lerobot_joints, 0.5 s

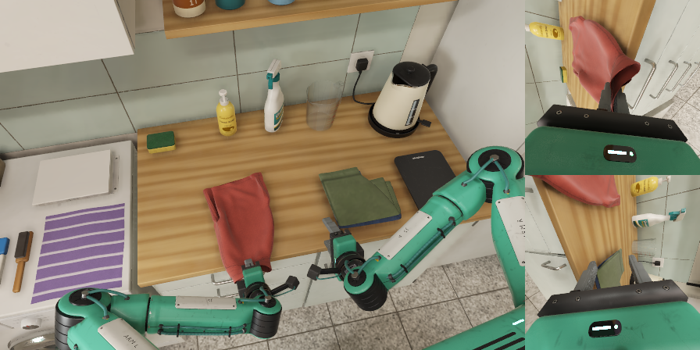R joints 87 18 -115 134 15 -102 27, 481 -24 1013, 86 7 -50, 50 4 87, 60. L joints 66 47 -113 135 -4 -91 20, 470 191 904, 81 7 -59, -58 -6 -81, 7. Torso joints 697. Base. Camera 113 196 1871, 56 -8 -83, -17 -99 -2
{"right_j1.pos": 86.9, "right_j2.pos": 18.1, "right_j3.pos": -114.9, "right_j4.pos": 133.9, "right_j5.pos": 15.4, "right_j6.pos": -102.1, "right_j7.pos": 27.0, "right_grip.pos": 55, "left_j1.pos": 66.1, "left_j2.pos": 46.7, "left_j3.pos": -113.4, "left_j4.pos": 135.0, "left_j5.pos": -4.1, "left_j6.pos": -91.5, "left_j7.pos": 19.7, "left_grip.pos": 6, "t1.pos": 697.0, "forward.pos": 0.0, "left.pos": 0.0, "turn_left.pos": 0.0}

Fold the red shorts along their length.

{"right_j1.pos": 86.8, "right_j2.pos": 18.0, "right_j3.pos": -115.0, "right_j4.pos": 133.9, "right_j5.pos": 15.4, "right_j6.pos": -102.1, "right_j7.pos": 27.1, "right_grip.pos": 55, "left_j1.pos": 70.5, "left_j2.pos": 48.8, "left_j3.pos": -108.8, "left_j4.pos": 138.1, "left_j5.pos": 12.2, "left_j6.pos": -89.1, "left_j7.pos": 15.7, "left_grip.pos": 6, "t1.pos": 697.6, "forward.pos": 0.0, "left.pos": -0.2, "turn_left.pos": 0.0}
